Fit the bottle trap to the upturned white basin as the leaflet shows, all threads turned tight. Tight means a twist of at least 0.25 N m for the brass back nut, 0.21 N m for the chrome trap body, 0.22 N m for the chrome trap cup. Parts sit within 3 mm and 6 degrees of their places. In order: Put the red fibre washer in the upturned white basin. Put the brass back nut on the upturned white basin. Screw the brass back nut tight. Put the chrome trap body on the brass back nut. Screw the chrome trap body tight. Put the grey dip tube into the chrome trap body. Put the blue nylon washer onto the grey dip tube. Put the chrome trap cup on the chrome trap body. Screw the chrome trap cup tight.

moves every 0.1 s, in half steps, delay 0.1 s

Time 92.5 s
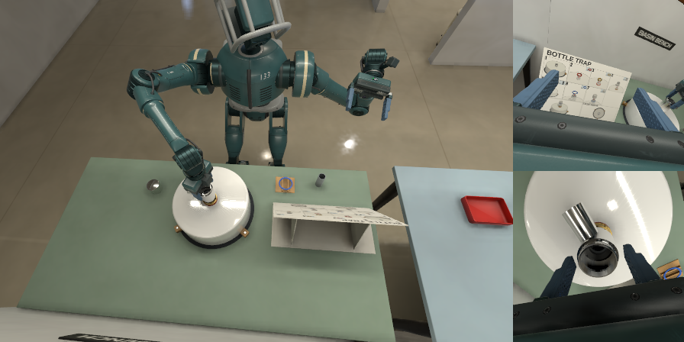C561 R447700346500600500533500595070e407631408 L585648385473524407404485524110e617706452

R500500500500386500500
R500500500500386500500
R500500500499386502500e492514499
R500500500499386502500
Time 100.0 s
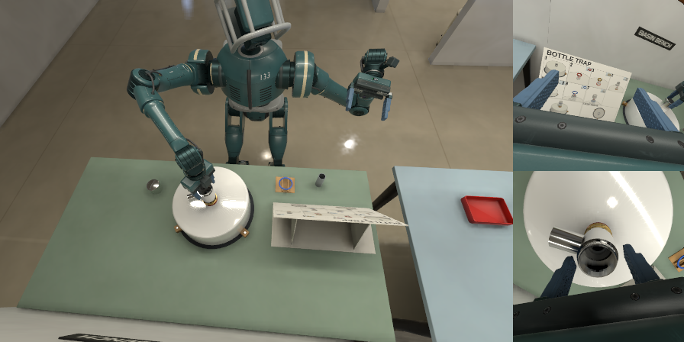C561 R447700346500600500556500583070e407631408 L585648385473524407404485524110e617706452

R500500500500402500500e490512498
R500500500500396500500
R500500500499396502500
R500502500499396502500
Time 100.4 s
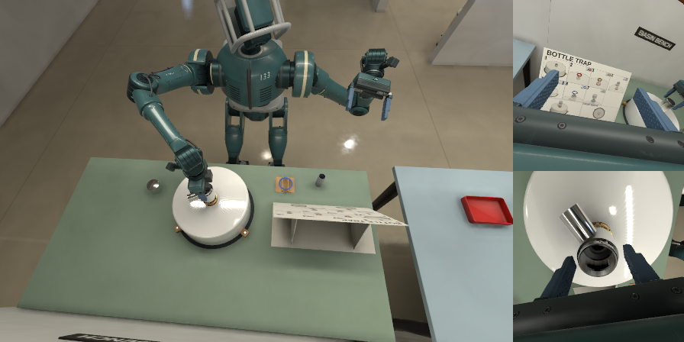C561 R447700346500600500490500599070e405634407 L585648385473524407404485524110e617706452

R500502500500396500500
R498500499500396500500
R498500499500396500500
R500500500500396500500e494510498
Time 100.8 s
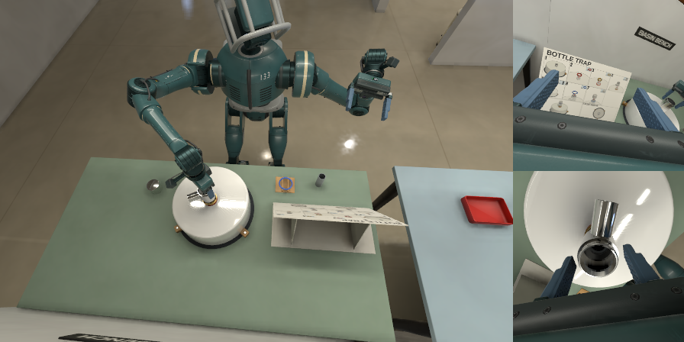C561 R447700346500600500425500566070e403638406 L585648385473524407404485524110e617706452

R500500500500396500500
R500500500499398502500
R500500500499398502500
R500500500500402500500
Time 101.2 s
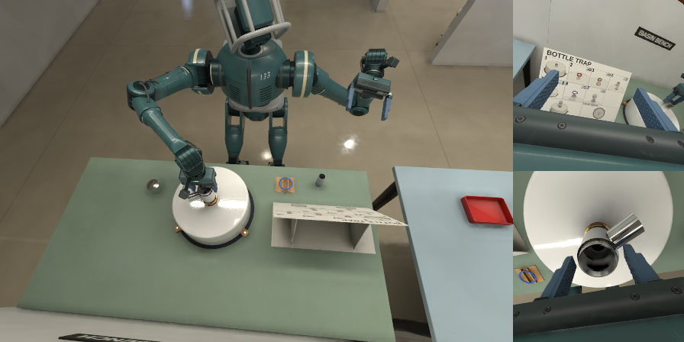C561 R447700346500600500400500497070e402640406 L585648385473524407404485524110e617706452

R500500500500438500500
R500500500500476500500
R502500501500496500500
R500500500500500500460
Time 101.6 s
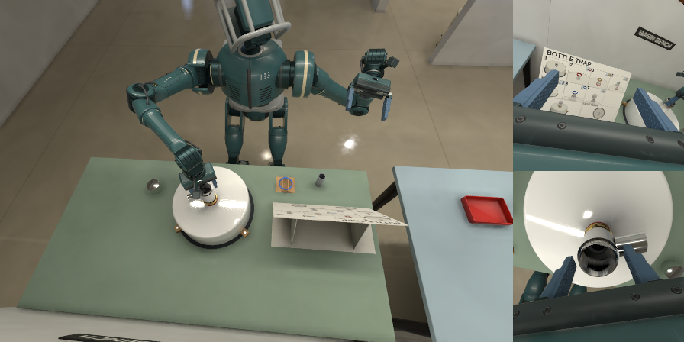C561 R447700346500600500408500461070e401642405 L585648385473524407404485524110e617706452

R500500500500500500460
R500500500500500500460
R500500500500500500460
R500500500500500500490
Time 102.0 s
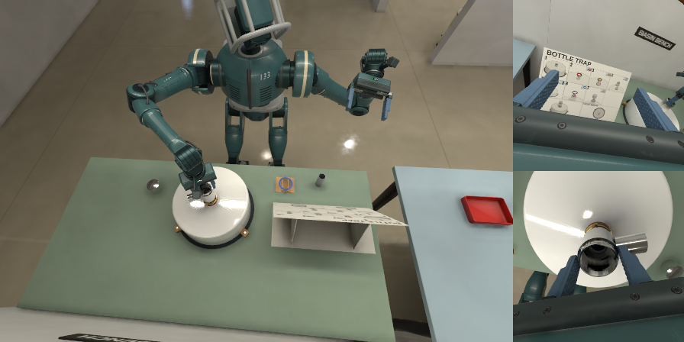C561 R447700346500600500408500461058e401642405 L585648385473524407404485524110e617706452

R500500500500500500490
R500500500500508500490
R500500500500540500500
R500500500500574500500
R500500500500592500500e507484505
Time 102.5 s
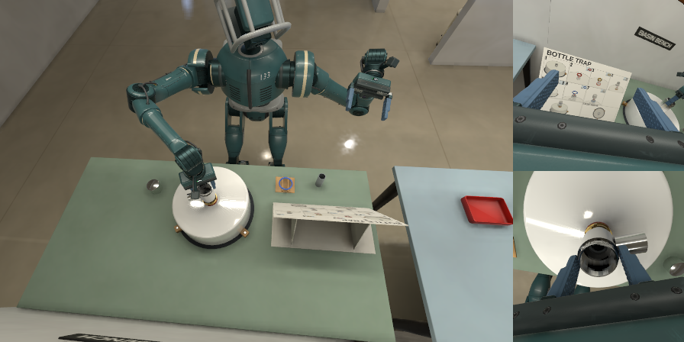C561 R447700346500600500404500471058e401642405 L585648385473524407404485524110e617706452

R500500500501596498500
R500500500499596497500
R500500500498596499500
R500500500499596497500
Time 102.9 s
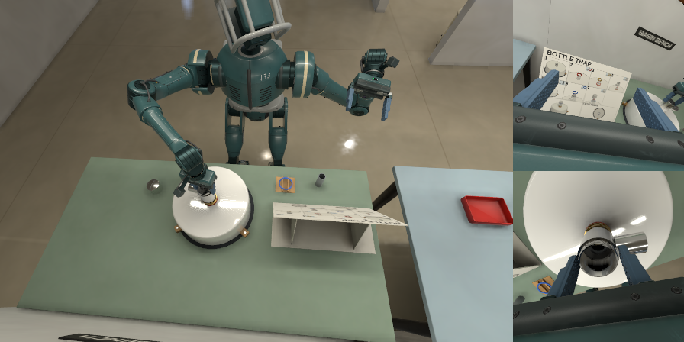C561 R447700346500600500407500538058e402639406 L585648385473524407404485524110e617706452

R500500500499598497500e507482505
R500500500499598497500
R500500500498594499500
R500500500498578499500
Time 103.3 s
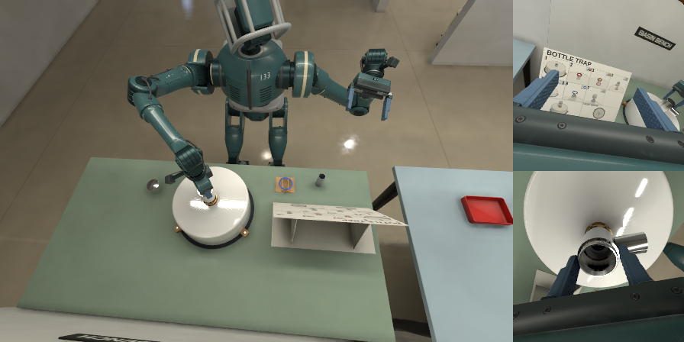C561 R447700346500600500454500589058e404636407 L585648385473524407404485524110e617706452

R499500502498562499500
R499500502498548499500
R499500502500538500500
R499500502500530500500
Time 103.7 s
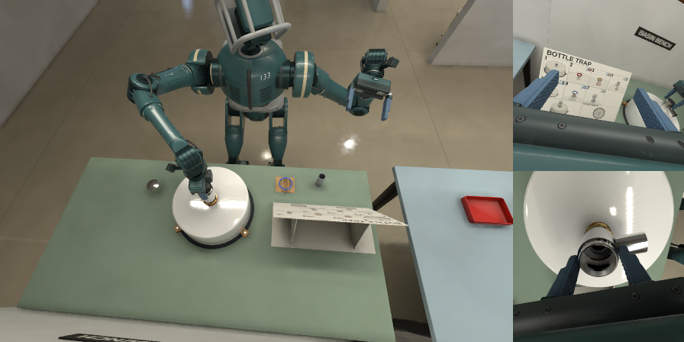C561 R447700346500600500499500600058e405634407 L585648385473524407404485524110e617706452

R499500502500524500500
R499500502500516500500
hold
hold
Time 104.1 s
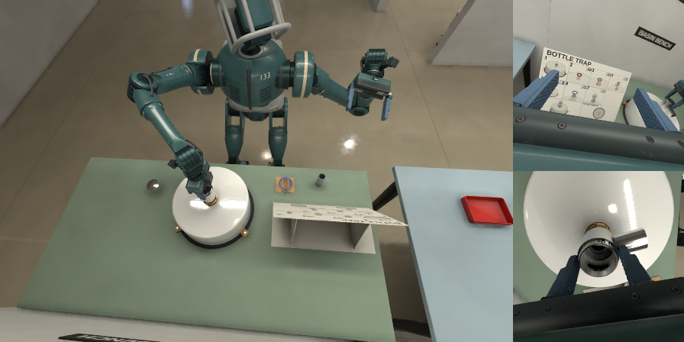C561 R447700346500600500515500599058e405634407 L585648385473524407404485524110e617706452

R499500502500510500500
R499500502500518500500
R499500502500516500500
hold
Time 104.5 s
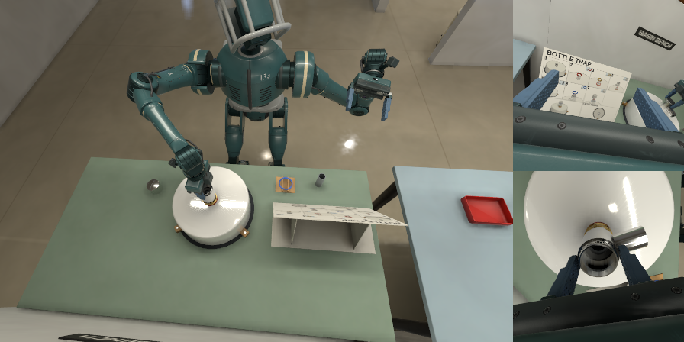C561 R447700346500600500521500598057e405633407 L585648385473524407404485524110e617706452

hold
R499500502500510500500
R499500502500518500500
R499500502500516500500
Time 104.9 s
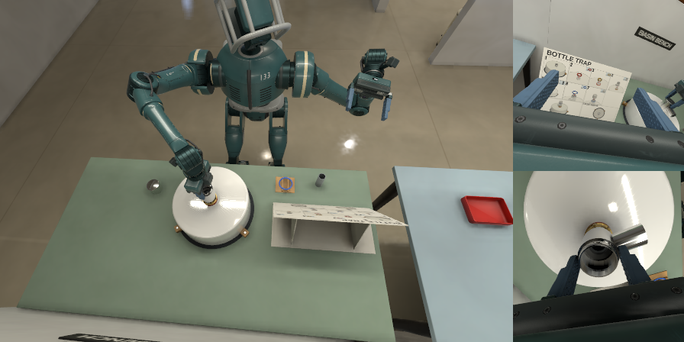C561 R447700346500600500526500597057e405633407 L585648385473524407404485524110e617706452

hold
hold
R501500503500504500519
hold
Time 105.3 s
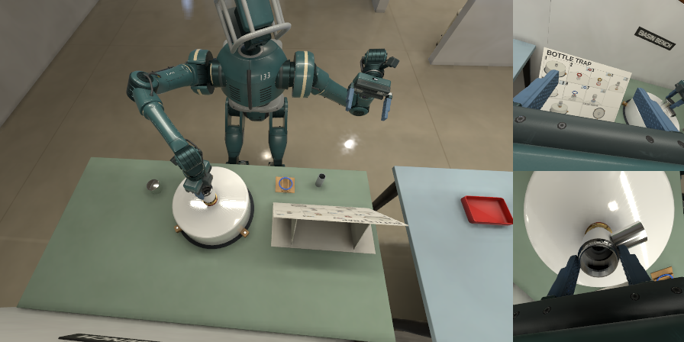C561 R447700346500600500531500595057e405633408 L585648385473524407404485524110e617706452

R500500500
hold
R501498498 L501502498500500500460
R500480500 L503516493503498499460
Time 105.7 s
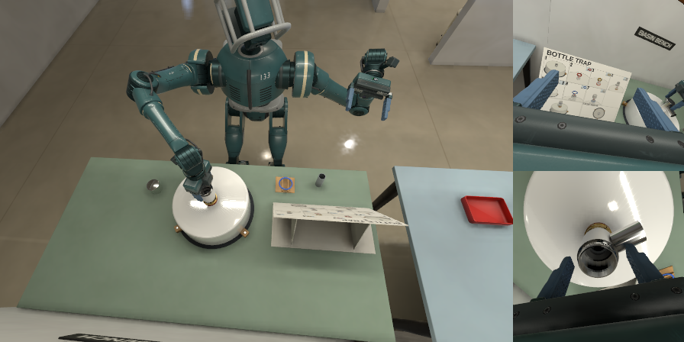C561 R447700346500600500533500595076e405633408 L585648385473524407404485524110e617706452

R498462504499496502500 L510534482507498499460
R486454513498484506500 L516560468514496497460
R472458525497470507500 L523584456519492497464
R456470536495458511500e464474539 L527598448521492496500
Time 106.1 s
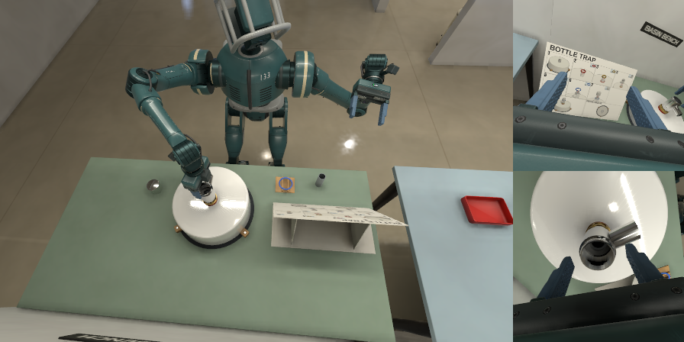C561 R446694347499600499528501596076e405630410 L587655382474529408404484522084e615709453

R449480543494448515500 L527602448522492494500
R445484546493444517500 L521606450527490494500
R445486546493444517500 L512602453527490494500
R446488544493446517500 L499600456528490495500
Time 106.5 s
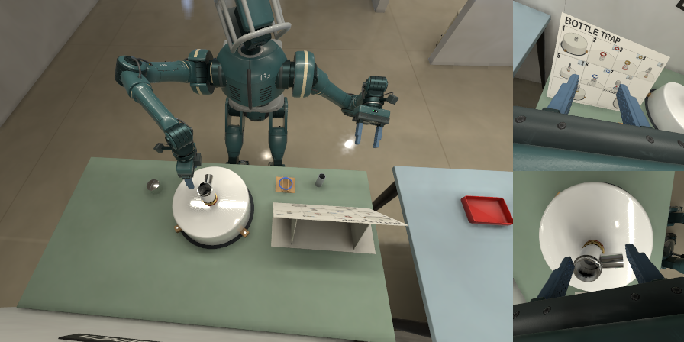C561 R436689355491599492493507600076e395626419 L592676371481545413402484514057e612714458

R448490545494446515500 L491600461531488494500
R448494545495446515500 L479600467534486493500
R448496545495444517500 L469596471535486494500
R449500543493444517500 L458588482535486494500
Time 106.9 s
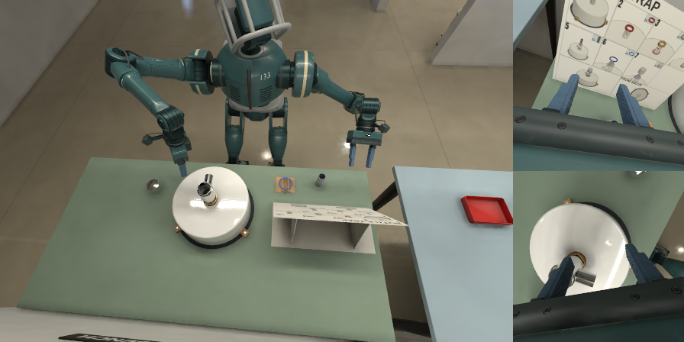C561 R425687365485597482454509588076e383627431 L591697362490563423401487502057e615710459

R449504543494446515500 L451576496538486492500
R451506542494450515500e443552562 L445556517535488494500
R454506541494452515500 L444540535533488495500
R457506538494454513500 L443530545532488496500
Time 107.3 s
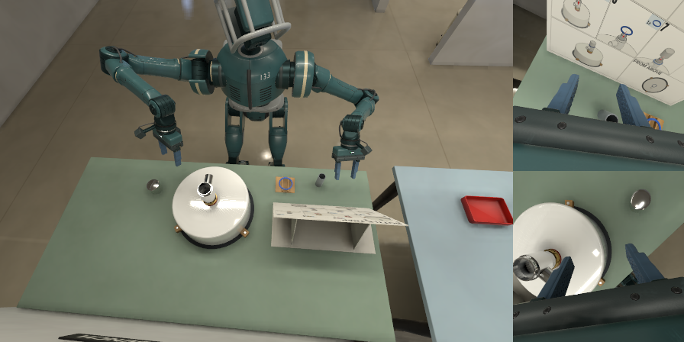C561 R414687374484594471423506563076e371635444 L581713361500581442401492490057e621696449

R462504534494458513500 L444522550530488496500
R472504525498468510500 L452514540523492497500
R482504516499480506500 L466510529516496498500e482514462
R492502508498490504500 L483506514510498498500e492502479
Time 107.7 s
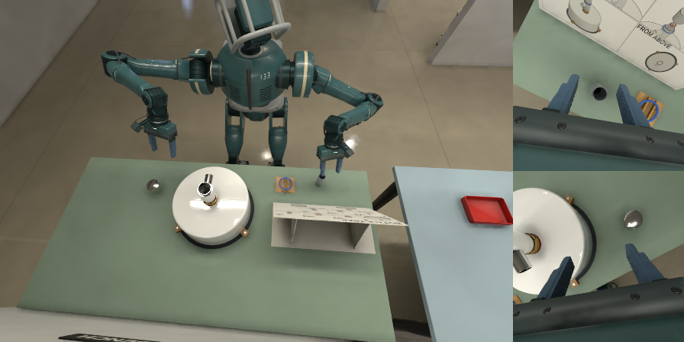C561 R406688381486592463407501537076e363646456 L570717370506591459402498481057e620694438

R497500503499496502500
hold
hold
L497518501
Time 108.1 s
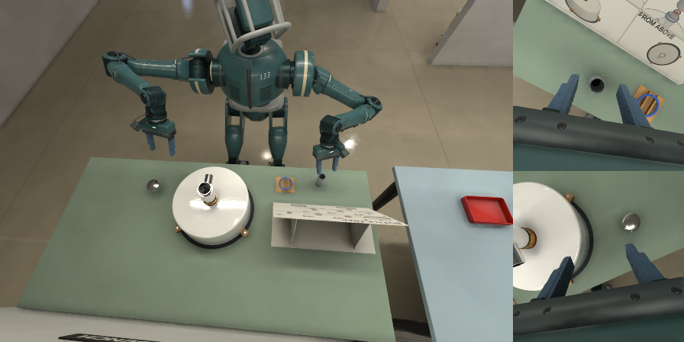C561 R405689382487591461405500533076e362647458 L567718372508593463402500480057e619694435

L495540502
L495556502
L496562500
L497558501
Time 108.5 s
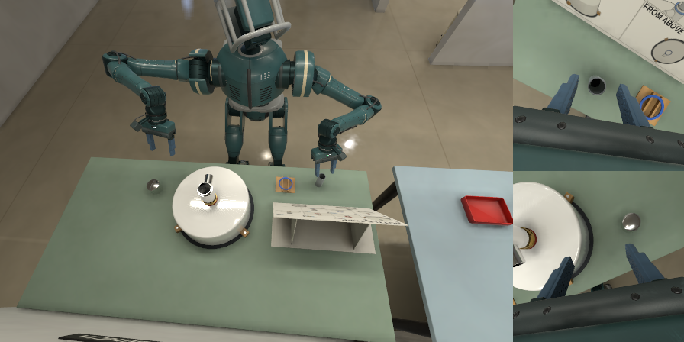C561 R405689382487591462405500533076e362647458 L567725372508593463402500480057e619696437

L499546502
L500530500
L500518500
hold
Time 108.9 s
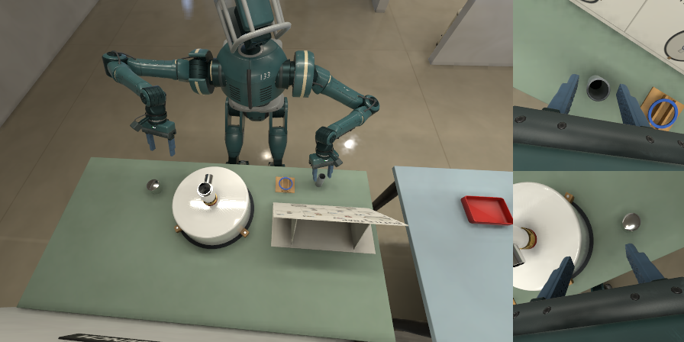C561 R405688382487591462406500533076e362647458 L566735372508593463402500480057e619698440

hold
hold
L503496499
L501494498
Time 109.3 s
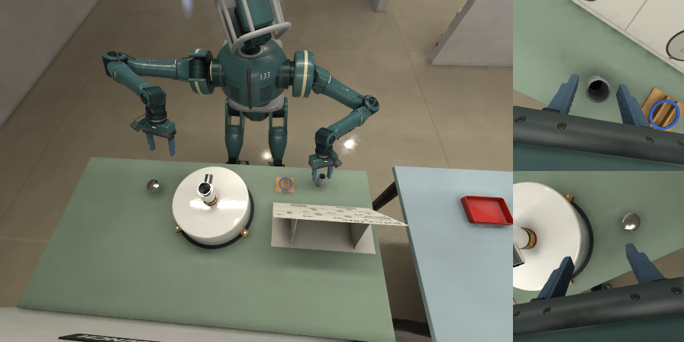C561 R405689382487591462406500533076e362647458 L566735372507593463402500480057e619698440

L501494498
hold
hold
L500500500500500500460
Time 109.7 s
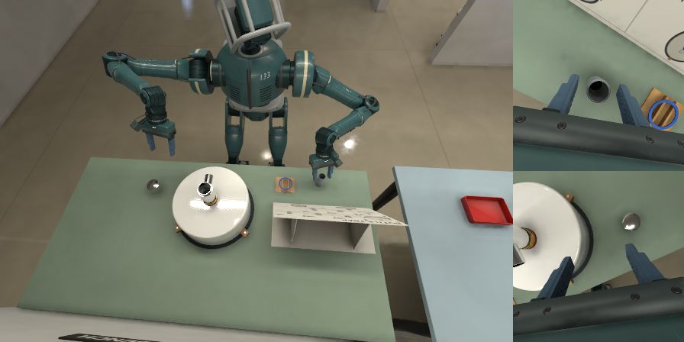C561 R405689382487591462406500533076e362647458 L566735372507593463402500480057e619698440

L500500500500500500460
L500500500500500500460
L500500500500500500460
L500500500500500500464
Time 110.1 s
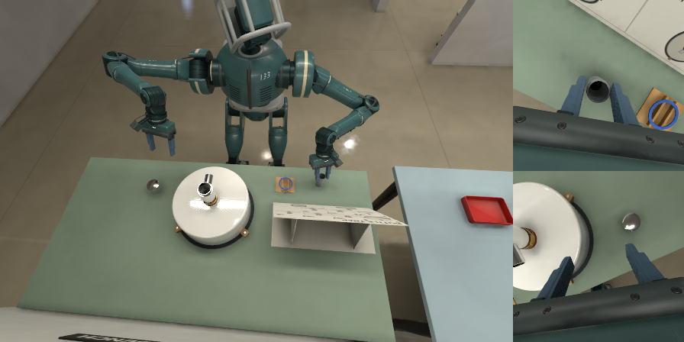C561 R405689382487591462406500533076e362647458 L566734372507593463402500480032e619698440

hold
L500498500
L500486500
L496470500500502500500
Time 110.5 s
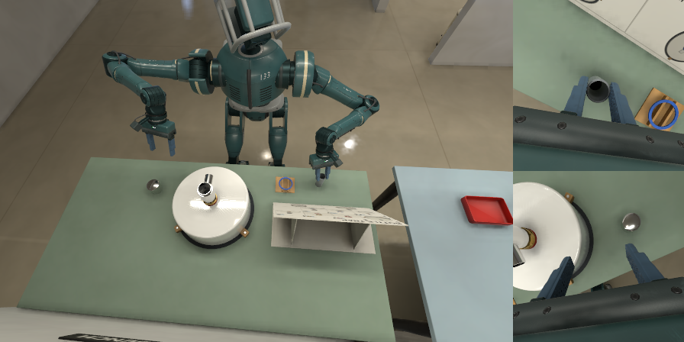C561 R405689382487591462406500533076e362647458 L566734372507593463402500480031e619698440

L480454496500506500500
L460446491500510500500
L431446488500516500500e457524423
L409450485502520501500e450506404
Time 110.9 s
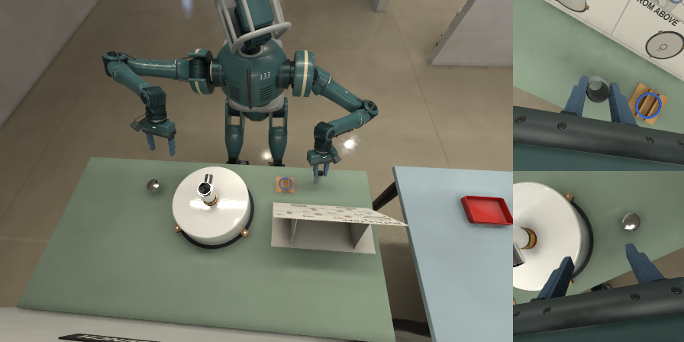C561 R405689382487591462406500533076e362647458 L561725371506593463401500485031e616699434

R500500500 L398452480502524501500e449482397
L396452479499524502500e448466403
L397452482499524502500e447456410
L399450482499524502500e445444415
